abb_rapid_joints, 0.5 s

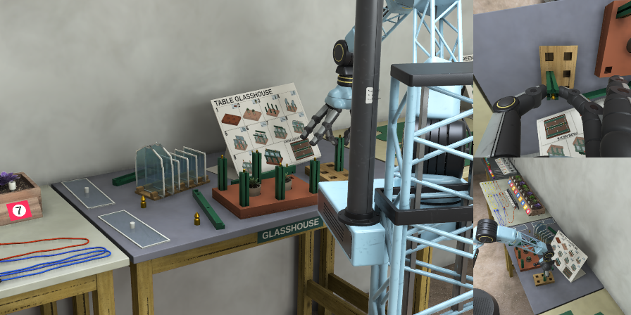R joints 23 40 31 97 -20 50 -87, 751 13 133, -2 8 -100, -21 98 8, 14, tips 0 -19 175, 30 110 169, 0 18 177, -30 115 165. Torso joints 470. Base. Camera -1418 648 792, 94 -13 -31, -14 -99 -1
MoveAbsJ [23.0,39.6,31.5,96.9,-19.6,50.3,-86.7], vmax, fine, tool0;
g_MoveTo 13.5;
Set_thumb [0.0,-19.2,174.8];
Set_index [30.3,109.7,169.1];
Set_middle [0.0,17.6,177.4];
Set_ring [-30.3,115.0,164.8];
Set_torso [469.9];
Set_base [0.0,0.0,0.0];

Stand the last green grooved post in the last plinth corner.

MoveAbsJ [19.4,35.9,33.2,98.6,-18.7,52.1,-83.9], vmax, fine, tool0;
g_MoveTo 0.0;
Set_thumb [0.0,11.6,158.9];
Set_index [30.3,107.7,170.6];
Set_middle [0.0,-29.9,147.4];
Set_ring [-30.3,100.8,173.9];
